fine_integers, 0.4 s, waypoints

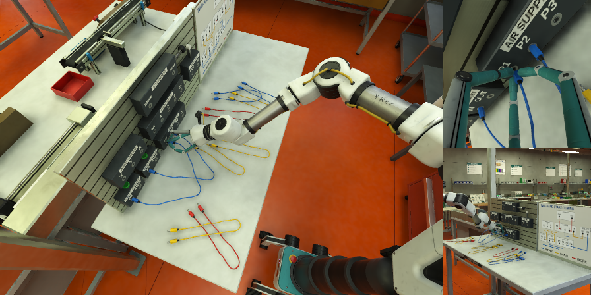R 812 -257 88, 79 11 -60, -59 -10 -80, 9, tips 0 -13 200, 9 3 197, -9 -2 196. Base. Camera 471 135 899, 14 -47 -87, -95 -32 2
81173,-25655,8801,-17745,15170,-7784,912,0,-1350,19969,922,268,19655,-949,-240,19620,0,0,0

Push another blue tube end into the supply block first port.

81273,-25643,8708,-17762,15332,-7648,826,0,-1330,19965,-879,-486,18945,785,-40,19132,6,12,1
